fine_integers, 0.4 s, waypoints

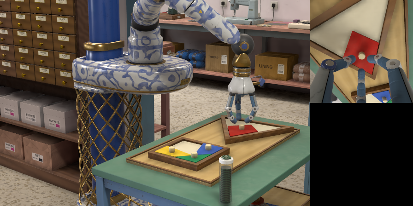R 529 -65 70, 0 -1 -100, 64 -77 1, 32, tips 0 -24 147, 21 12 146, -21 12 146. Base. Camera 1363 -1556 578, -61 75 -26, 78 63 -1
52895,-6512,7031,29416,10697,-48,3208,0,-2378,14685,2111,1198,14605,-2094,1186,14630,0,0,0

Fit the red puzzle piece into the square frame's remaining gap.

53043,-5995,6743,29438,10716,-6,3266,0,-2375,14689,2180,1203,14605,-2040,1170,14624,52,-31,0
